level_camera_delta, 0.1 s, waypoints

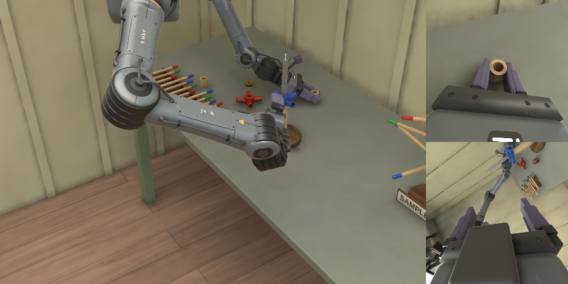R 117 825 1222, 9 18 98, -33 93 -14, 94. L 337 1137 1802, 86 50 -13, -14 0 -99, 31. Base. Camera 1156, -2 59 80, 100 3 0

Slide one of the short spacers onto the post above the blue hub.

R500500500 L500487500500500501469 B500500500
